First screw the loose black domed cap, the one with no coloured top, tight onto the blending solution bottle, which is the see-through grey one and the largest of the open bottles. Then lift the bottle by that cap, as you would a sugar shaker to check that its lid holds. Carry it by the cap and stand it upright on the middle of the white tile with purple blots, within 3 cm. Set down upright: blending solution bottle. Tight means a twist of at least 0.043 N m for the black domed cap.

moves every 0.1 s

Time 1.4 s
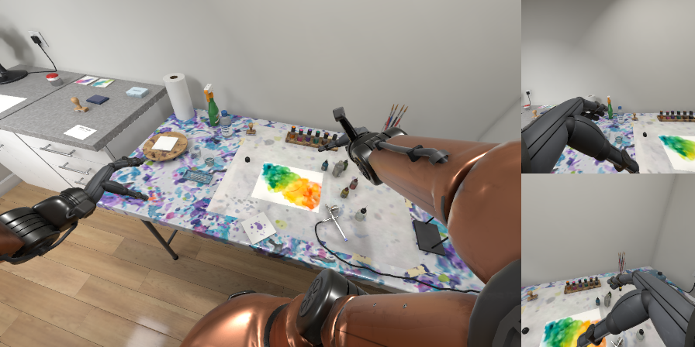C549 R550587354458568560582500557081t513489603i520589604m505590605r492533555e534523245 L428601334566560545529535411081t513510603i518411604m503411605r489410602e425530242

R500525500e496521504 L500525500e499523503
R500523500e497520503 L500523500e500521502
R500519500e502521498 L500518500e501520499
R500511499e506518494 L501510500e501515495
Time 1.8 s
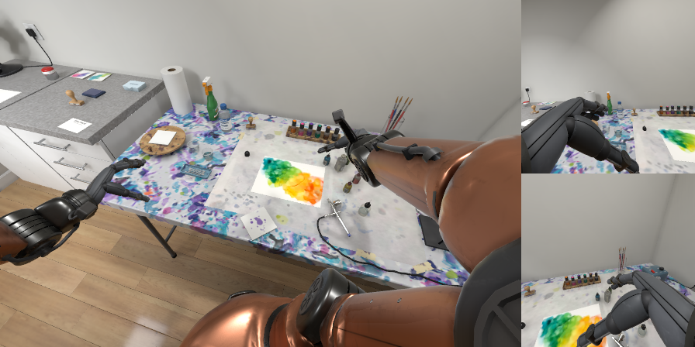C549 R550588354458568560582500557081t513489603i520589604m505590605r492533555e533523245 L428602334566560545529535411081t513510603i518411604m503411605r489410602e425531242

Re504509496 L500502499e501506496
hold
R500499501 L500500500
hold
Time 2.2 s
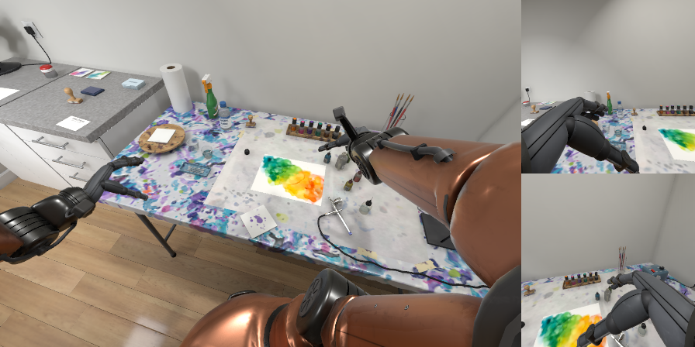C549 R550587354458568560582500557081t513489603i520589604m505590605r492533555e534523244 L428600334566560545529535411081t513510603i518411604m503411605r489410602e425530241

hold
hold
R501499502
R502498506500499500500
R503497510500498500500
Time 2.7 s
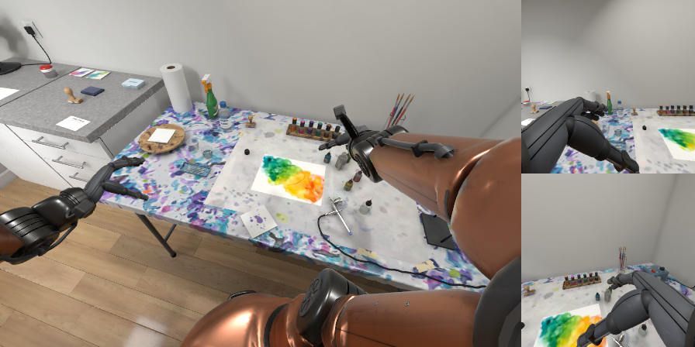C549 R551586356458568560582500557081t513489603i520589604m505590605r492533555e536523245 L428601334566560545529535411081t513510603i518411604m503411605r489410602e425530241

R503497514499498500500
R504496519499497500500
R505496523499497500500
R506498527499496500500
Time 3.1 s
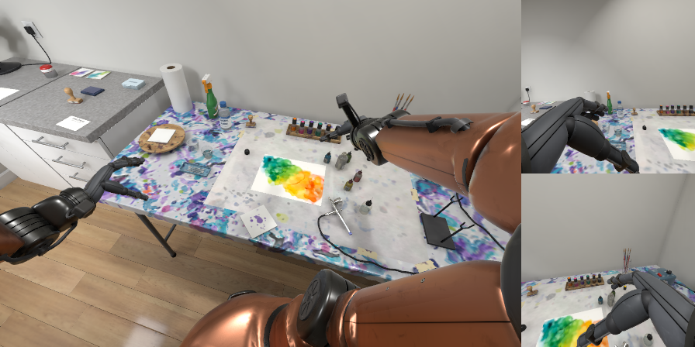C549 R552585363455569557579501561081t513489603i520589604m505590605r492533555e543522252 L428601334566560545529535411081t513510603i518411604m503411605r489410602e425530241

R507500530499496499500
R506502534498495499500
R505505537497495498500e521505538
R504509540496494498500e517507543
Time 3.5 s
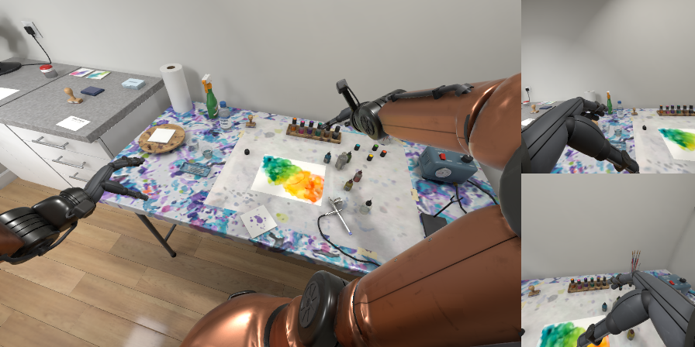C549 R554586378453571551575502566081t513489603i520589604m505590605r492533555e553523266 L428601334566560545529535411081t513510603i518411604m503411605r489410602e425530241

R502513543496493497500e516510546
R498518545496492496500
R496523545495492494500
R492527545495492494500
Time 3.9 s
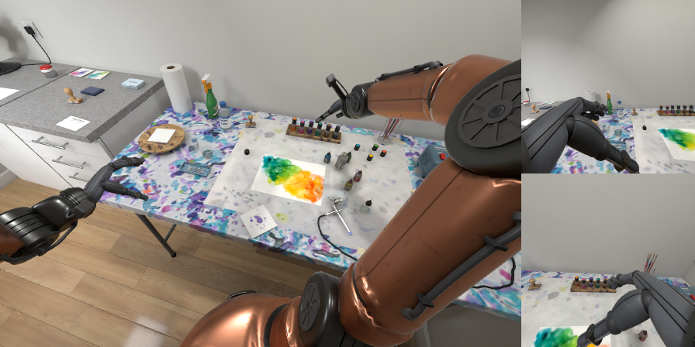C549 R554594396452578540567503574081t513489603i520589604m505590605r492533555e559529288 L428601334566560545529535411081t513510603i518411604m503411605r489410602e425530241

R486530545495491493500e498523553
R481534543495489491500e490525553
R474536541495488490500e484528551
R471538538495487490500e479531548
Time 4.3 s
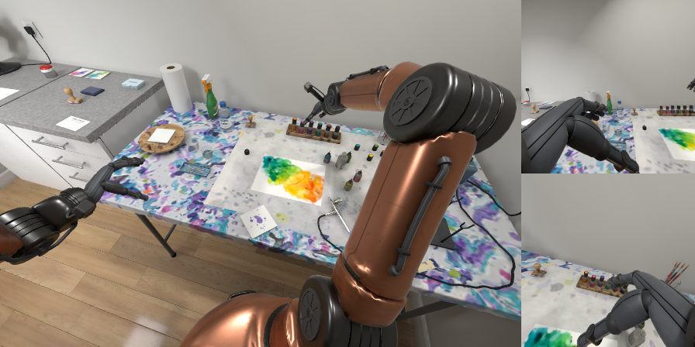C549 R546609415457586526554502584081t513489603i520589604m505590605r492533555e556540310 L428601334566560545529535411081t513510603i518411604m503411605r489410602e425530241

R465538534495486490500e474532544
R461538530496486489500e470533540
R457537526497486488500e467534535
R454536522498485488500e465534530
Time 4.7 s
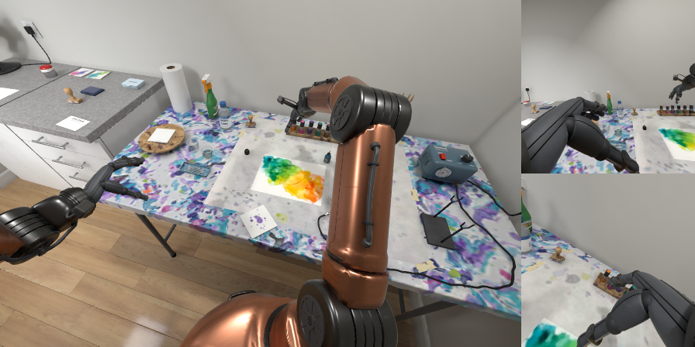C549 R530626428468594511536501593081t513489603i520589604m505590605r492533555e544554328 L428601334566560545529535411081t513510603i518411604m503411605r489410602e425530241

R452534517498484489500e464533525
R452532512498484489500e464532519
R452529509499485489500e465531514
R454526505500485490500e467529510
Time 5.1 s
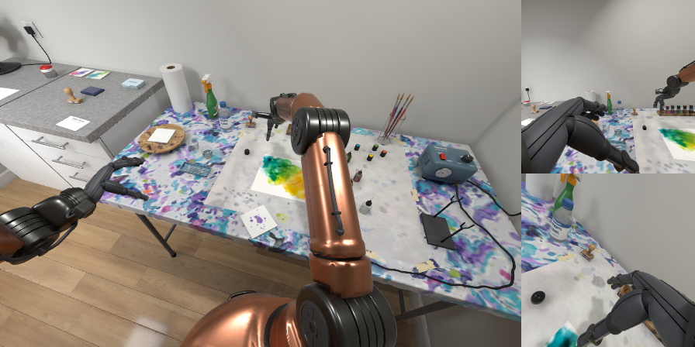C549 R509641434483598502512500599081t513489603i520589604m505590605r492533555e529569337 L428601334566560545529535411081t513510603i518411604m503411605r489410602e425530241

R456523502500486492500e470526506
R460520500500487493500e473524504
R464516498501489493500
R469514497501490494500
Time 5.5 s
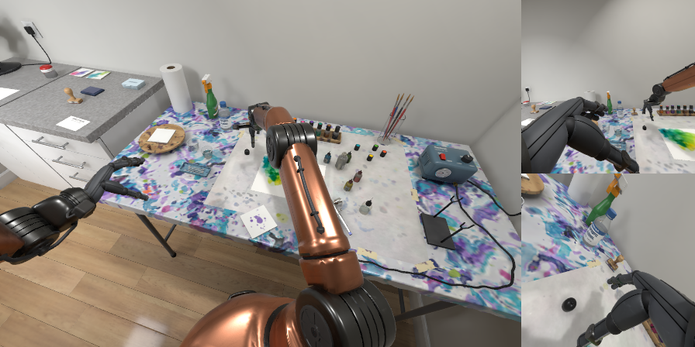C549 R492650434494600500493500600081t513489603i520589604m505590605r492533555e517579339 L428601334566560545529535411081t513510603i518411604m503411605r489410602e425530241

R475511497500492495500
R482509497500494497500
R489505498
R495502498500498499500
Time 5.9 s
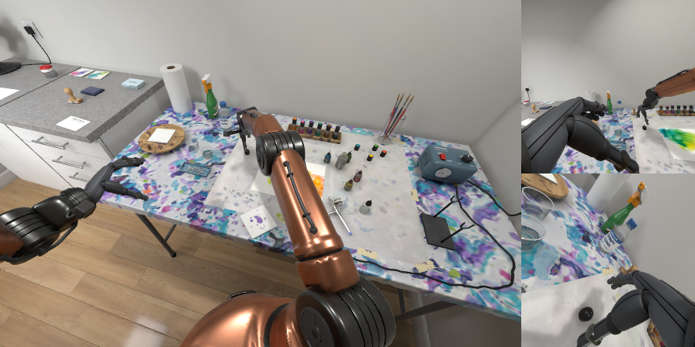C549 R483653433500600500484500599081t513489603i520589604m505590605r492533555e512584339 L428601334566560545529535411081t513510603i518411604m503411605r489410602e425530241

R498500499
hold
hold
hold
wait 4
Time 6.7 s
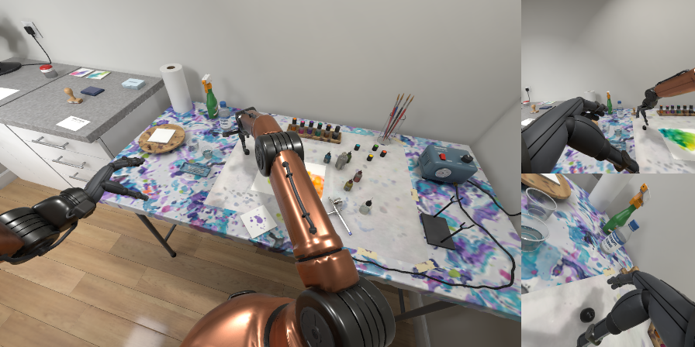C549 R483654433500600500483501598081t513489603i520589604m505590605r492533555e512585339 L428601334566560545529535411081t513510603i518411604m503411605r489410602e425530241

R501502500t500511501i500486501m500488500
R502505500t500512501
R503509500t500514501i500488500m500488500
R503513499t500512500i500489500m500488500
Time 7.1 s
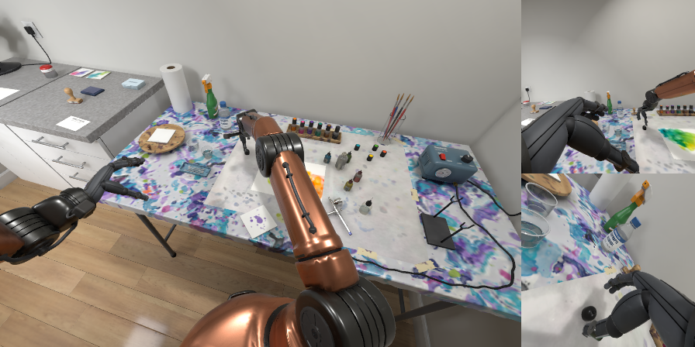C549 R484656433500600500483500598059t513503605i520574605m505576605r492533555e512586339 L428601334566560545529535411081t513510603i518411604m503411605r489410602e425530241

R504515499t500511500i500495500m500488500
R504516500t500505500i500496500m500495500
R504515500t500504500i500497500m500496500
R503513500t500506499i500496499m500497499
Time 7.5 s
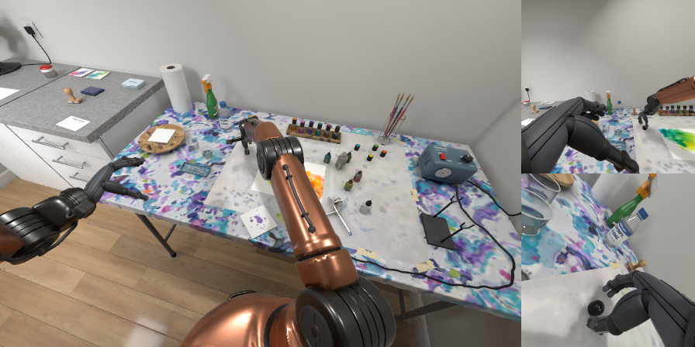C549 R485663433500600499483501598043t513512605i520567605m505567605r492533555e513589340 L428601334566560545529535411081t513510603i518411604m503411605r489410602e425530241

R502510500t500502500i500498500m500498500
R502507500t500508499i500495500m500495499
R502504500t500499500i500500501m500500501
R501503499i500501500m500501500
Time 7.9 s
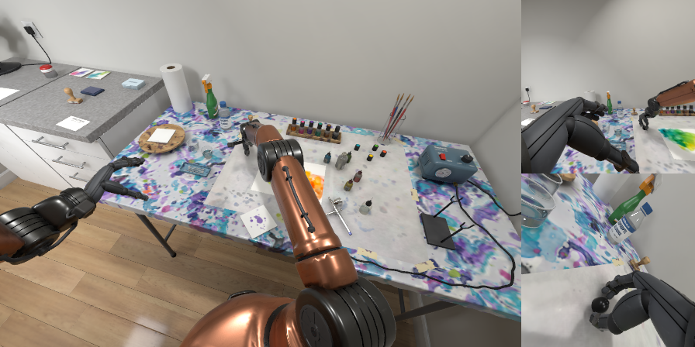C549 R486666433500600500483500598036t513516604i520564606m505564605r492533555e513592341 L428601334566560545529535411081t513510603i518411604m503411605r489410602e425530241

hold
R500500500
hold
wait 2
R501501500t500503500i500498500m500499500
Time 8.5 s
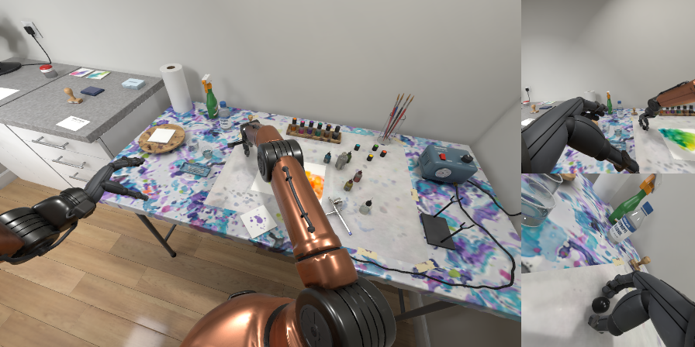C549 R486666433500600500483500598039t513514604i520566605m505565605r492533555e513592341 L428601334566560545529535411081t513510603i518411604m503411605r489410602e425530241

R501502501t500508499i500496499m500497499r500501498
Rt500505500i500495500m500495500r500501500
Rt500503500i500496500r500500501
Rt500502501i500496501m500496501
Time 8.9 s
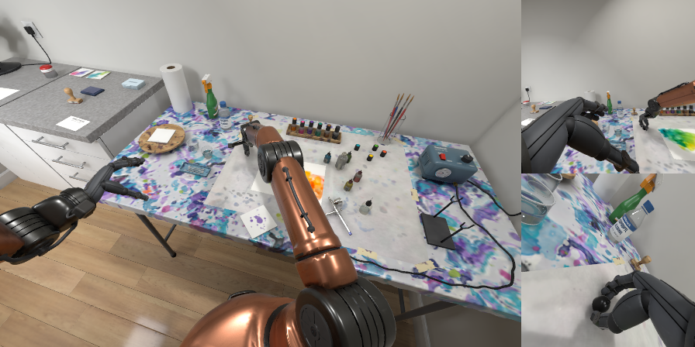C549 R486667433500600499483501598029t513519604i520561605m505561605r491534555e513593341 L428601334566560545529535411081t513510603i518411604m503411605r489410602e425530241

Rt500503500i500496500m500496500
Rt500503500i500495500m500495500
Rt500504500i500494500m500495500
Ri500495500m500495500
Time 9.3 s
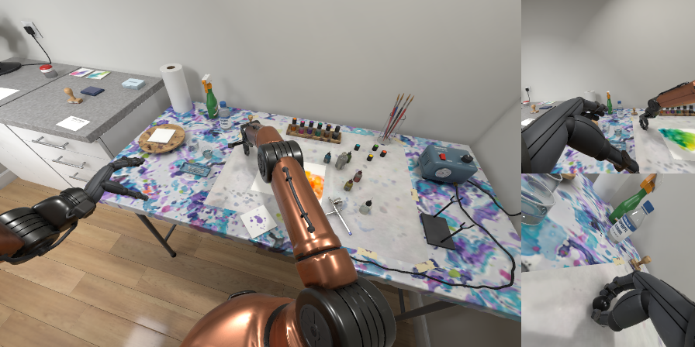C549 R486667433500600500483501598020t513522604i520555606m505556605r492534556e513593341 L428601334566560545529535411081t513510603i518411604m503411605r489410602e425530241

Rt500504500i500494500m500495500
Rt500499500i500500499m500495500
Rt500505499i499497499m500498499r500500499
Rt501512497i499495498m500497498r500500498
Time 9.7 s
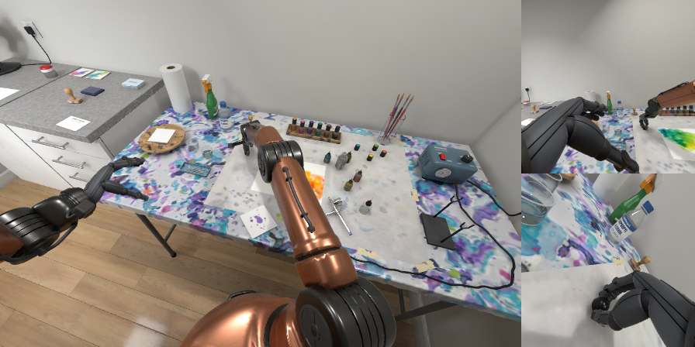C549 R486667433500600500483500598018t513522605i520553605m505552606r492534556e513593341 L428601334566560545529535411081t513510603i518411604m503411605r489410602e425530241

Rr500500497
hold
Rt501511497i499494499m500495498r500500498
Rr500500498
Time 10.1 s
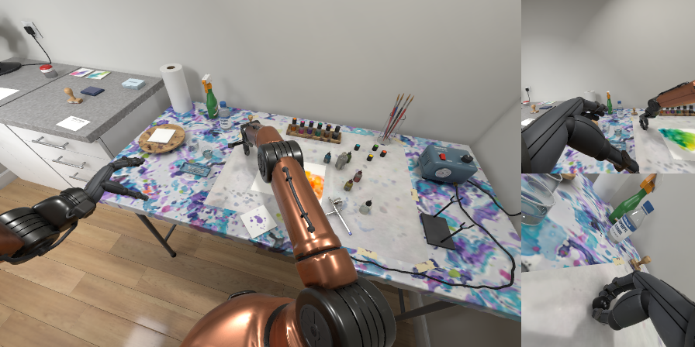C549 R486667433500600500483500598017t513524604i520553605m505553605r492534552e513593341 L428601334566560545529535411081t513510603i518411604m503411605r489410602e425530241

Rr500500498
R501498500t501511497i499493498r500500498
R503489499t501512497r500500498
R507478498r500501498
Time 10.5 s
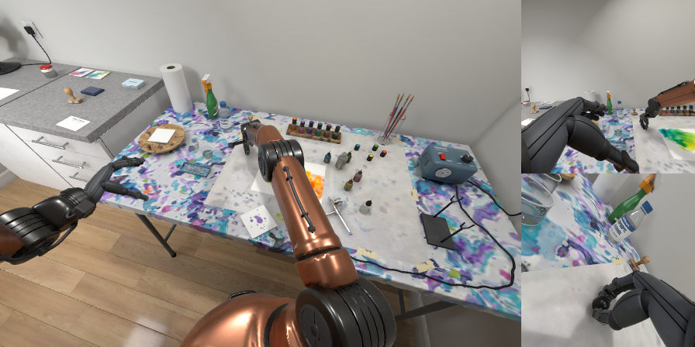C549 R487665433500600499483501598016t513524604i520553606m505553605r492534550e514591340 L428601334566560545529535411081t513510603i518411604m503411605r489410602e425530241

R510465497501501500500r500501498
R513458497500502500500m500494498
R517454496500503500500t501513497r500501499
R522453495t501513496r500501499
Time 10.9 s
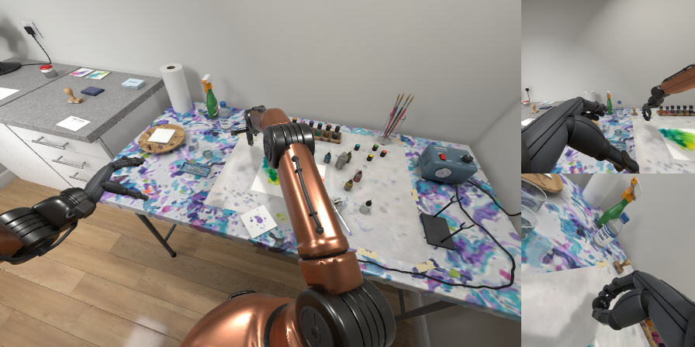C549 R492649432500600500485500599016t513524605i520553606m506553605r492535548e517576338 L428601334566560545529535411081t513510603i518411604m503411605r489410602e425530241

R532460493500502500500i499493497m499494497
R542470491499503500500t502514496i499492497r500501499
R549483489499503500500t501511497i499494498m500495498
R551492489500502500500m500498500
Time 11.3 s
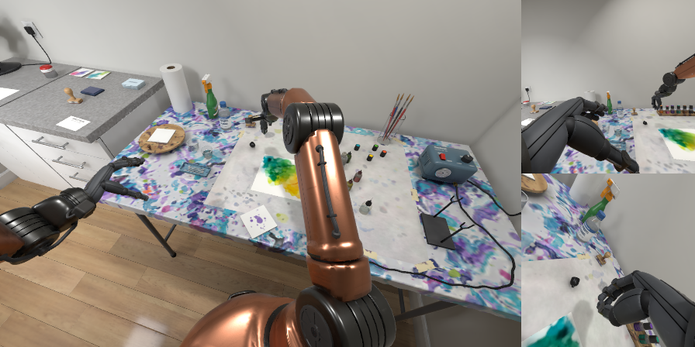C549 R509636428500600500489500599000t514536601i519546603m505547603r491536547e528562333 L428601334566560545529535411081t513510603i518411604m503411605r489410602e425530242

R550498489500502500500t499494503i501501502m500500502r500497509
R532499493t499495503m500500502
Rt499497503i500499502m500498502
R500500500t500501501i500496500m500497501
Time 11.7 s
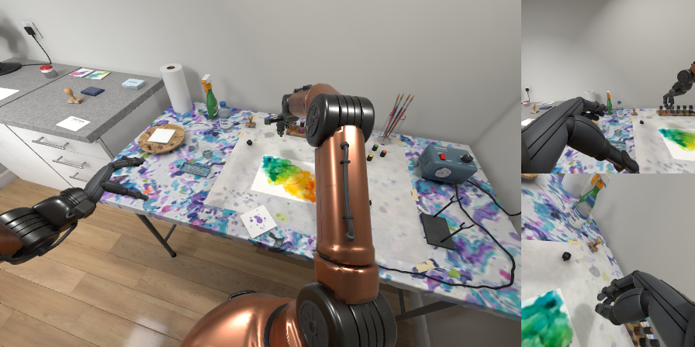C549 R523635425500600500491500600002t513532604i520547606m505546605r492533555e536558331 L428601334566560545529535411081t513510603i518411604m503411605r489410602e425530242

Rt500501500i500497500m500500501
R499500501501502502500t500485500i500518501m500514500
R496502502502505504500t500477500i500522500m500520500
R492505503503509507500i500518500
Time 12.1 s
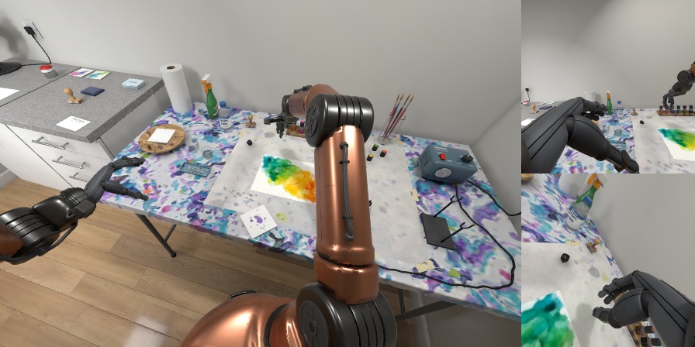C549 R522636426497600501494499600024t513521605i520558607m505557606r491533556e535558331 L428601334566560545529535411081t513510603i518411604m503411605r489410602e425530241

R489506505504511509500i500510499m500512500
R488507506505513511500
R487508506506514512500
R487508506506515512500
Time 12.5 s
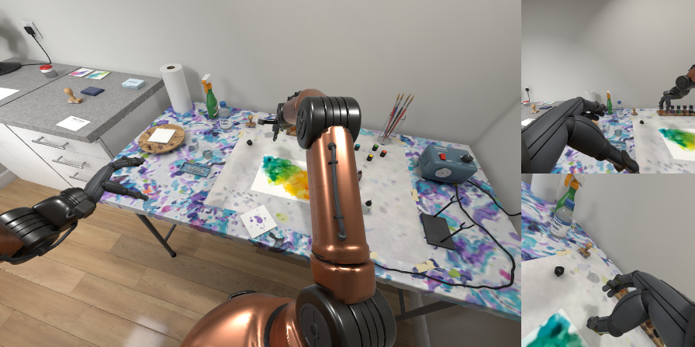C549 R517639428482598510514492599045t513510604i520568606m505568606r491533556e531559332 L428601334566560545529535411081t513510603i518411604m503411605r489410602e425530241

R487509506506515512500
R486509507506515512500
R487509507506515512500
R486508506506515512500
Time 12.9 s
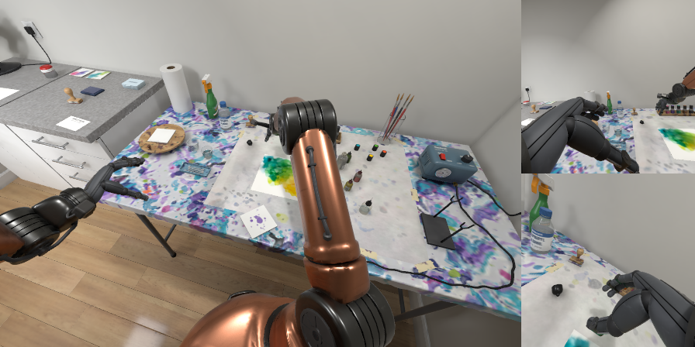C549 R510642432469592524537488592046t513510604i520568606m505569606r491533556e522562333 L428601334566560545529535411081t513510603i518411604m503411605r489410602e425530241

R486508506506515512500
R486509506506514511500
R487510506506514511500
R487510506506515512500
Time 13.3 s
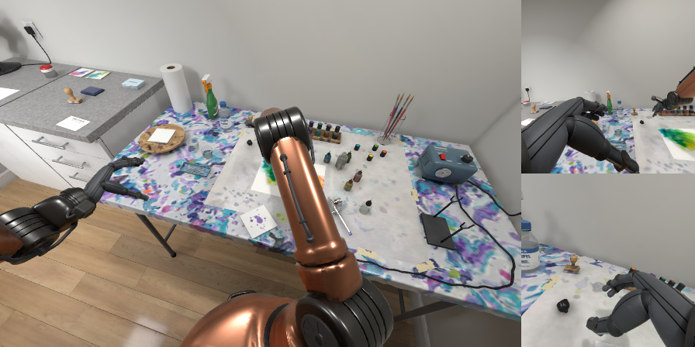C549 R504646435460583540558489581046t513510604i520568606m505569606r491533556e511568333 L428601334566560545529535411081t513510603i518411604m503411605r489410602e425530241

R487511506506515512500
R487512505506515512500
R488513505506515512500
R490513504506514511500
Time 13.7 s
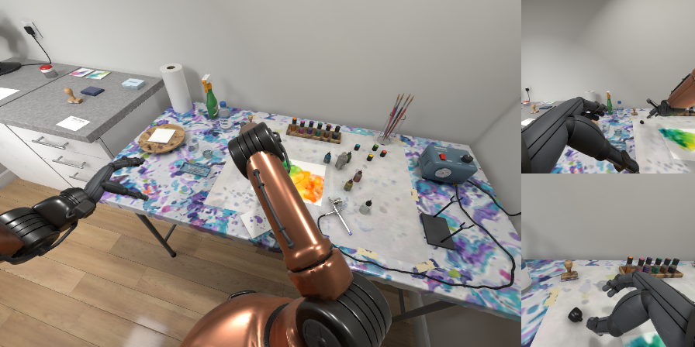C549 R498651438456570556576495565046t513510604i520568606m505569606r491533556e498578332 L428601334566560545529535411081t513510603i518411604m503411605r489410602e425530241

R492512504505512509500
R495512503503508506500
R497514501501504503500
R498512500
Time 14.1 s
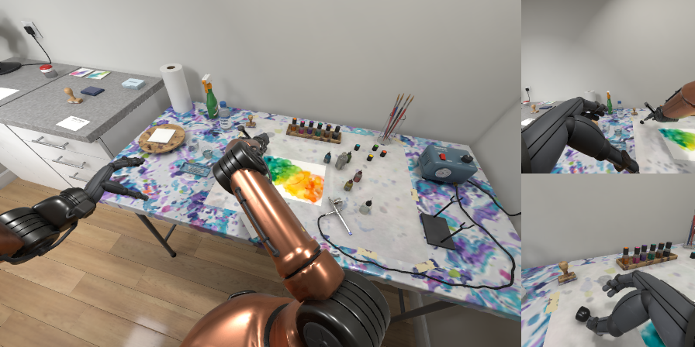C549 R495656440457563564583500556046t513510604i520568606m505569606r491533556e490589330 L428601334566560545529535411081t513510603i518411604m503411605r489410602e425530241

R499508500
R500503500501500500500
hold
hold
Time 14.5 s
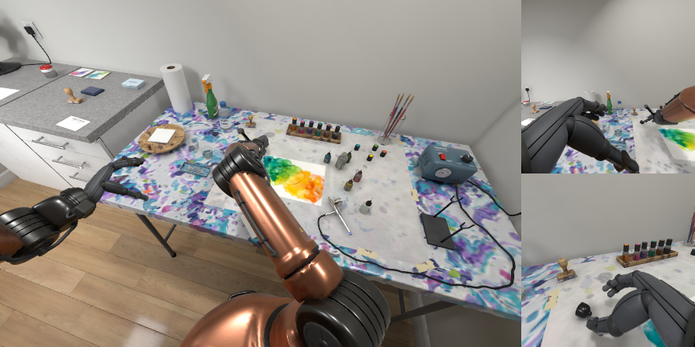C549 R495658440457563565583500555046t513510604i520568606m505569606r491533556e490591330 L428601334566560545529535411081t513510603i518411604m503411605r489410602e425530241

R500500500
hold
hold
R498502504t500503500i500498500m500497500
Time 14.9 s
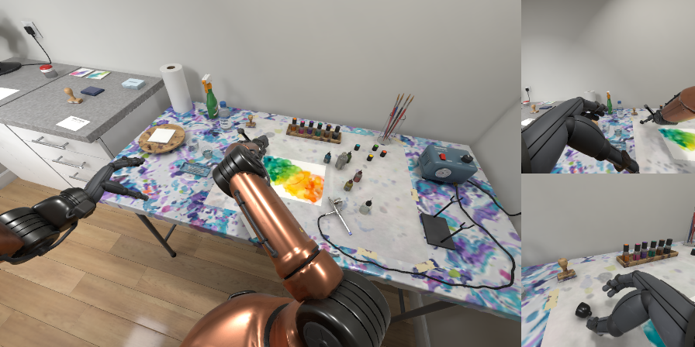C549 R495658440457563565583500555046t513510604i520568606m505569606r491533556e490591330 L428601334566560545529535411081t513510603i518411604m503411605r489410602e425530241

R496505507t500505500m500498500r500500499
R494508510t500509499i499496499m500496499r500501498
R493509512500499500500t500503500i499498500r500501500
R493510512t500498500i499500500m500499500r500500501
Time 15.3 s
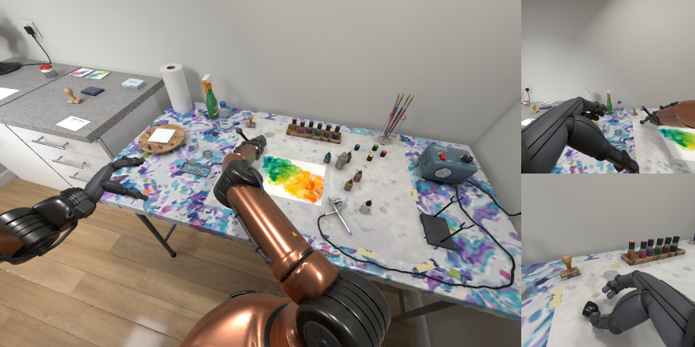C549 R492662445456563564583500556036t513516604i519565605m505565605r491534555e488602330 L428601334566560545529535411081t513510603i518411604m503411605r489410602e425530241

R493510512501499500500i500501500m500501500
R493508510
R495506507500499500500
R497503504
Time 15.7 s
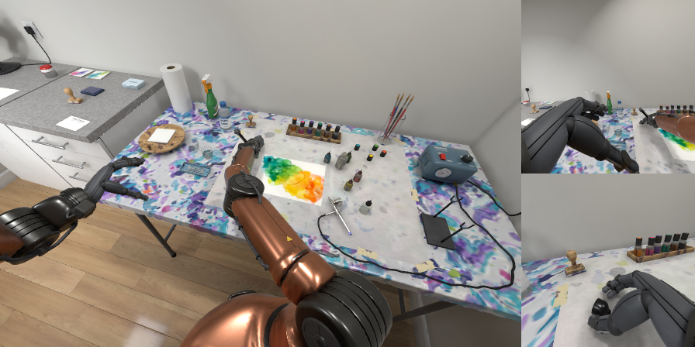C549 R489666448455563563582500558040t513513604i520566605m505566605r491534556e491614330 L428601334566560545529535411081t513510603i518411604m503411605r489410602e425530241

R498502502
hold
hold
hold
Rt500505500i500495500m500496500
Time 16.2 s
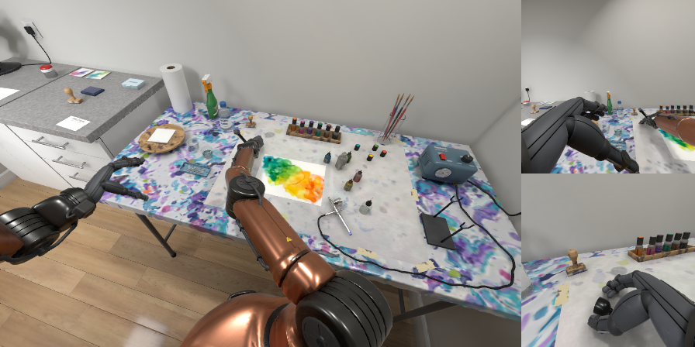C549 R488666448455563563582500558040t513513604i520565605m505566605r491534556e491616331 L428601334566560545529535411081t513510603i518411604m503411605r489410602e425530241

hold
Rt500505500m500496500
Rt500504500i500496500m500496500
Rt500504500i500496500m500496500
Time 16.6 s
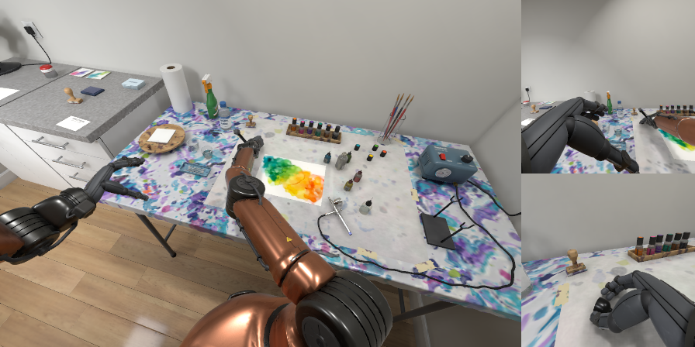C549 R489666448455563563582500558028t513519604i520559605m505560605r491534556e491616331 L428601334566560545529535411081t513510603i518411604m503411605r489410602e425530241

Rt500504500i500496500m500496500
Rt500504500i500496500m500496500
Rt500504500i500496500m500496500
Rt500504500i500496500m500496500
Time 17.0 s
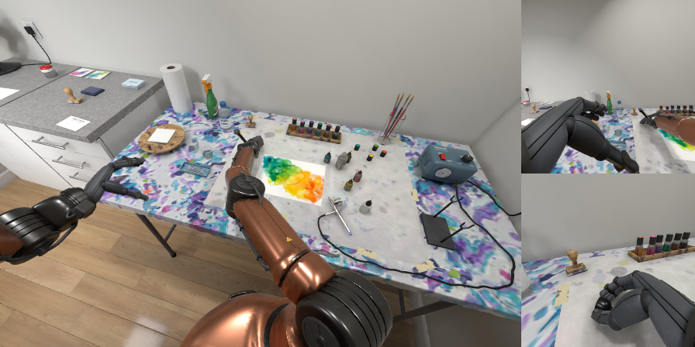C549 R489666448455563563582500558020t513522605i520556605m505555605r491534556e491616331 L428601334566560545529535411081t513510603i518411604m503411605r489410602e425530241

Rt500499500i500501500m500496500
Rt500501500i500499500m501500500
Rt500506498i500497499m500499499r500500499
Rt501512497i500494499m500497499r500500497
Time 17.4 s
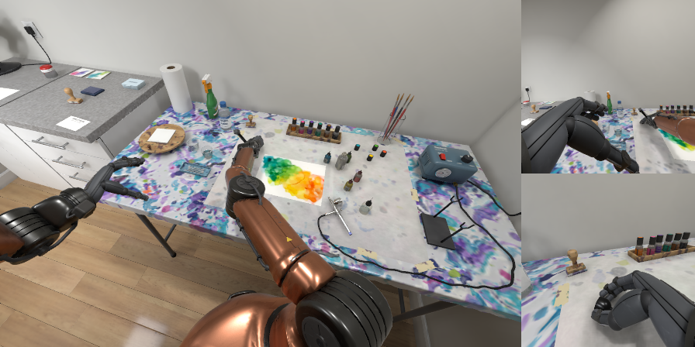C549 R489666448455563563582500558019t513523604i520555605m505554605r491534555e491616331 L428601334566560545529535411081t513510603i518411604m503411605r489410602e425530241

Rt501510498
Rm500496499r500500498
Rr500500498
Rr500500498
Rt501510497r500500498
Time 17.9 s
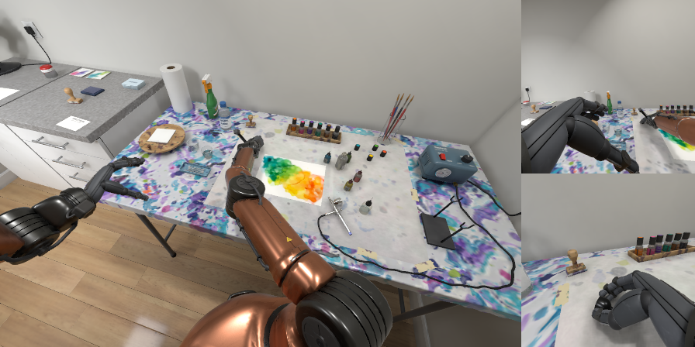C549 R489666448455563563582500558018t513524605i521555606m506554605r492534551e491616331 L428601334566560545529535411081t513510603i518411604m503411605r489410602e425530241

Ri499494498m499496498r500500498
R500496500m499495498r500500498
R500489500r500501498
R500483500500498497500t501511497r500501498
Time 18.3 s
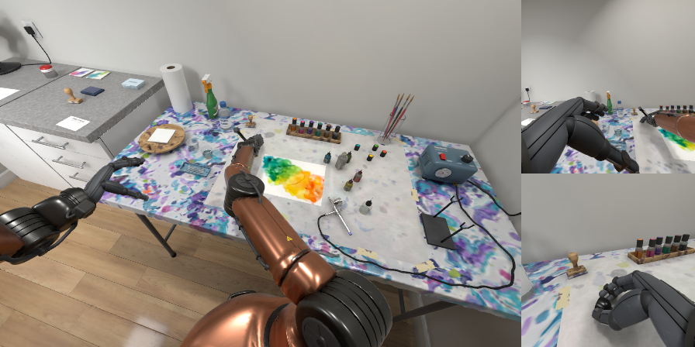C549 R489663449455563563582500558018t513523604i521554605m505554605r491534549e491614331 L428601334566560545529535411081t513510603i518411604m503411605r489410602e425530241

R500481500499495492500
R499481499497491486500r500501499
R498483497496488481500r500501499
R497486494496485478500
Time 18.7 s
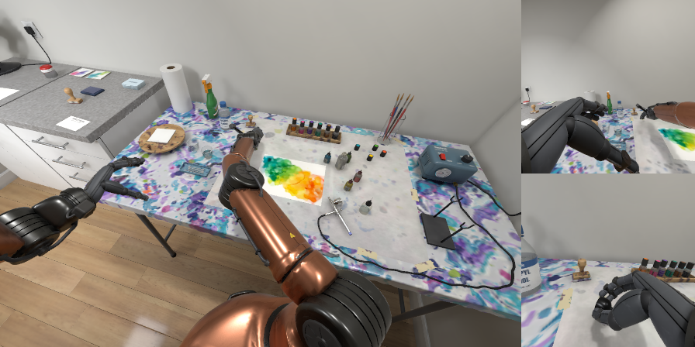C549 R488656448463575555570484569018t513524604i521554605m505554605r491536547e490605331 L428601334566560545529535411081t513510603i518411604m503411605r489410602e425530241

R497489491495484476500t502512497i498494498r500501499
R497492489495484475500
R496495488496485476500t502513497i499493498
R496498487496485476500
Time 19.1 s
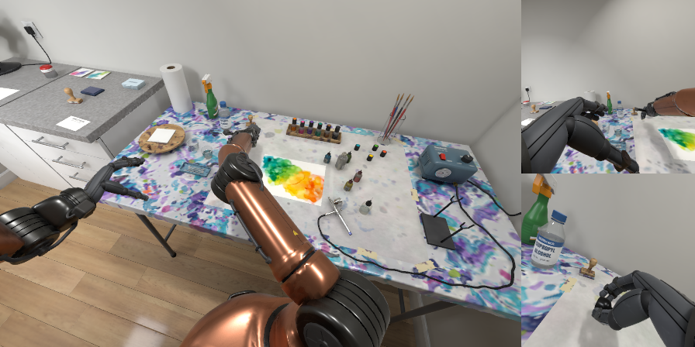C549 R488654443482588543544468584017t513524604i520554605m505554605r491536546e488596330 L428601334566560545529535411081t513510603i518411604m503411605r489410602e425530241

R496499486495484476500
R496499486495484476500
R496499487496485476500
R496500486496485476500
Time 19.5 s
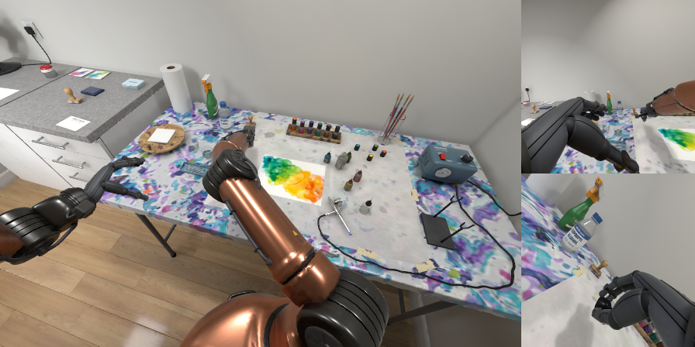C549 R487654437507593536510464593017t513524605i520554605m505554605r491536546e485590327 L428601334566560545529535411081t513510603i518411604m503411605r489410602e425530241

R496500486495485476500
R496500486495485477500
R496501486496485477500
R496502486496484476500
